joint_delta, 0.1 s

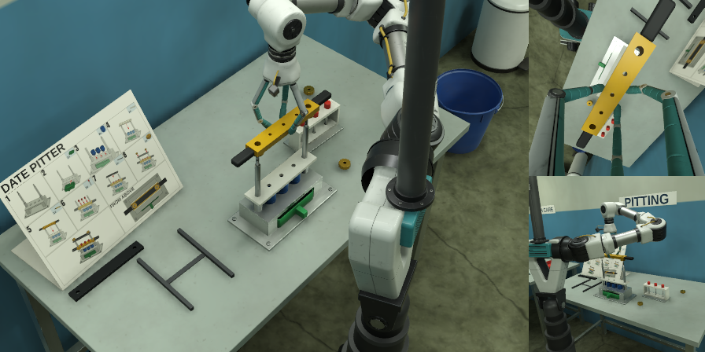R joints 113 68 -82 122 -70 108 -103, 359 -252 287, 0 0 -100, 94 -34 0, 42, tips 0 -33 199, 21 13 198, -21 13 199. Torso joints 296. Base. Camera -115 945 1503, 27 -62 -74, -92 -39 0

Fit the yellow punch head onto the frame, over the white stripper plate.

R488501495502490493492485t500515496i499490498m501489498 B500500500
